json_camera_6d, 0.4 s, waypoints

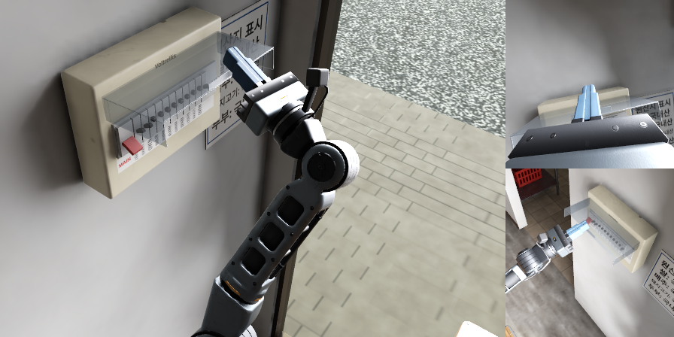R -30 -168 804, -63 -73 26, 73 -43 54, 0. Camera 2133, 6 -75 -66
{"arm": {"position": [-0.030, -0.168, 0.804], "rotation": [0.282, -0.527, -0.801, 0.726, -0.428, 0.538], "gripper": 0.000}}

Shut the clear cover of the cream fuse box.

{"arm": {"position": [-0.040, -0.152, 0.829], "rotation": [0.284, -0.524, -0.803, 0.729, -0.426, 0.536], "gripper": 0.000}}
